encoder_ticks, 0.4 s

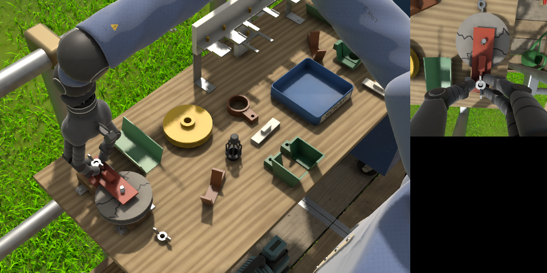R joints 123 -1 -110 95 -66 31 93, 675 216 111, 0 1 -100, -7 100 1, 14, tips 0 -18 177, 15 18 178, -15 18 178. Torso joints 443. Camera 2 493 1066, 46 -41 -79, -67 -75 0
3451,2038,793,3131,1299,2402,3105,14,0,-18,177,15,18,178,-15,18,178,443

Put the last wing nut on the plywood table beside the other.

3458,2040,798,3129,1293,2410,3103,0,0,-11,173,15,9,175,-15,8,175,443
